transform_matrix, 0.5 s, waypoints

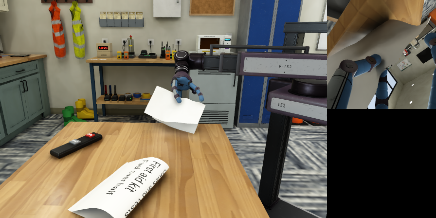R 471 -329 993, 62 57 -54, 20 56 81, 50, tips 0 -9 147, 70 40 147, -8 6 148. Camera 1148 289 1260, -65 -69 -31, -73 68 1
matrix: -0.761 0.198 0.618 0.471 0.607 0.556 0.569 -0.329 -0.231 0.807 -0.543 0.993; gripper: 0.050; thumb: 0.000 -0.009 0.147; index: 0.070 0.040 0.147; middle: -0.008 0.006 0.148

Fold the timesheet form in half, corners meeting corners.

matrix: -0.761 0.198 0.618 0.471 0.606 0.556 0.568 -0.329 -0.231 0.807 -0.543 1.052; gripper: 0.048; thumb: 0.000 -0.007 0.146; middle: -0.006 0.004 0.147
